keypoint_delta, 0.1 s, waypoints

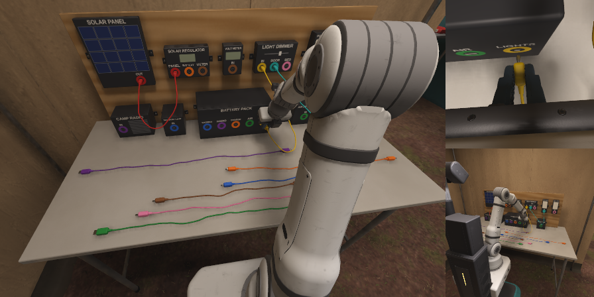R 179 477 631, -8 87 49, 99 0 15, 13. Base. Head -8 44. Camera 550, 0 70 72, 100 0 0

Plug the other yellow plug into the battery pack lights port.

R497501519513498503487498499 B500500500 E499500
